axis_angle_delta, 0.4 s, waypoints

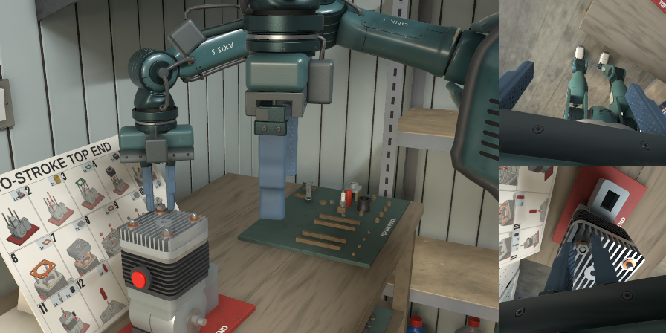R 579 -105 219, -1 1 -100, -95 -31 0, 21. L 357 178 359, 0 0 -100, 0 -100 0, 110. Base. Camera 307 642 516, 16 -94 -29, -99 -17 0

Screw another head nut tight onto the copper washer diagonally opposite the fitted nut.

right position: 0.0 0.0 -0.1; rotation: 0.00 0.00 1.00 56.0
left position: -0.1 0.0 0.1
base: 0.0 0.0 0.0
